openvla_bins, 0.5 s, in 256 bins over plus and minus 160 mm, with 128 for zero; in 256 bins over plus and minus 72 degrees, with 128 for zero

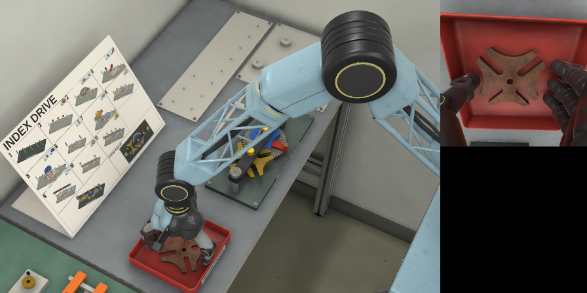R -91 235 1559, 0 63 78, -87 -39 31, 106, tips 0 -65 176, 30 63 178, 0 64 178, -30 63 178. Base. Camera 1371, 0 -63 -78

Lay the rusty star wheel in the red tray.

129 114 111 128 129 127 176 128 128 128 128 128 128 128 128 128 128 128 128 128 128 128
